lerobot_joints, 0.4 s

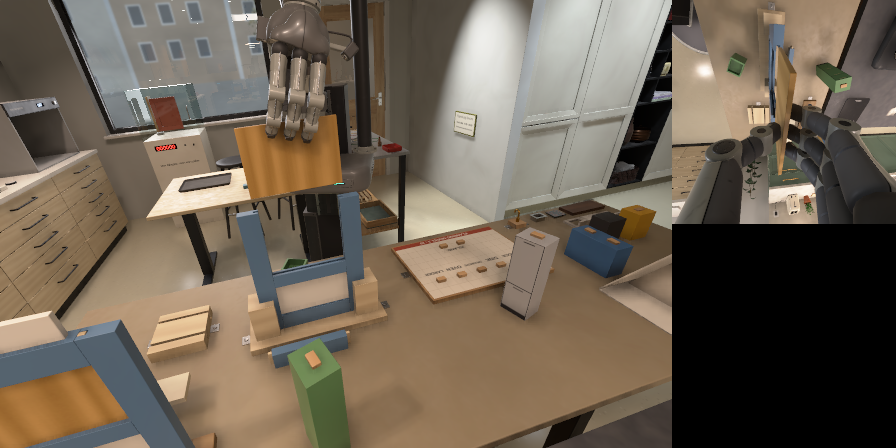R joints -9 -1 10 100 -40 84 -27, 536 85 463, 25 -19 -95, 89 44 15, 1, tips 0 -14 175, 30 9 178, 0 9 178, -30 9 178. Torso joints 884. Base. Camera 1051 260 554, -86 -19 -47, -16 98 -9
{"j1.pos": -8.8, "j2.pos": -0.9, "j3.pos": 9.7, "j4.pos": 99.8, "j5.pos": -40.1, "j6.pos": 84.3, "j7.pos": -27.1, "grip.pos": 0, "thumb_x.pos": 0.0, "thumb_y.pos": -14.3, "thumb_z.pos": 175.4, "index_x.pos": 30.3, "index_y.pos": 9.1, "index_z.pos": 177.9, "middle_x.pos": 0.0, "middle_y.pos": 9.5, "middle_z.pos": 177.6, "ring_x.pos": -30.3, "ring_y.pos": 9.2, "ring_z.pos": 178.1, "t1.pos": 884.0, "forward.pos": 0.0, "left.pos": 0.0, "turn_left.pos": 0.0}

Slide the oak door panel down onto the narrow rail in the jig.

{"j1.pos": -10.5, "j2.pos": 0.2, "j3.pos": 11.5, "j4.pos": 101.6, "j5.pos": -45.8, "j6.pos": 84.1, "j7.pos": -21.7, "grip.pos": 0, "thumb_x.pos": 0.0, "thumb_y.pos": 5.2, "thumb_z.pos": 166.5, "index_x.pos": 30.3, "index_y.pos": -2.7, "index_z.pos": 173.0, "middle_x.pos": 0.0, "middle_y.pos": 0.7, "middle_z.pos": 173.8, "ring_x.pos": -30.3, "ring_y.pos": -1.9, "ring_z.pos": 173.7, "t1.pos": 884.1, "forward.pos": 0.0, "left.pos": 0.0, "turn_left.pos": 0.0}
